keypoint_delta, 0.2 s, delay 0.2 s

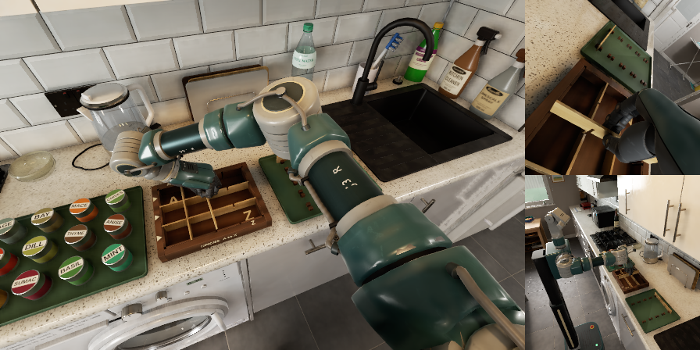R -156 524 396, 3 100 1, 95 -3 32, 1, tips 15 41 124, 24 56 125, 6 57 125, -10 42 57, -22 41 51. Base. Head -20 49. Camera 1507, 0 75 66, 100 0 0

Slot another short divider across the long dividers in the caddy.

R495512499511501507503500503t501505498i499496499m500497499r500500500l501499500 B500500500
